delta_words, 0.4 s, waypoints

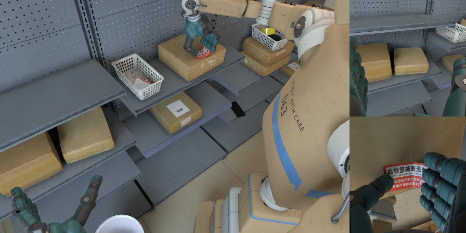R 142 677 1034, 27 95 17, 81 -31 49, 50, tips 0 -39 179, 43 36 183, 14 36 183, -14 36 183, -43 36 183. L -296 637 272, -30 12 95, 95 -3 30, 156, tips 0 97 180, 43 -93 183, 14 -93 183, -14 -93 183, -43 -93 183. Camera 1174, 1 76 65, 100 -2 0

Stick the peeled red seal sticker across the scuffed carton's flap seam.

R right 4 down 1 away 1 tipaway 1 tipright 1 open 9t500495501i500503501m500503501r500503501l500503501 L right 0 tipaway 0
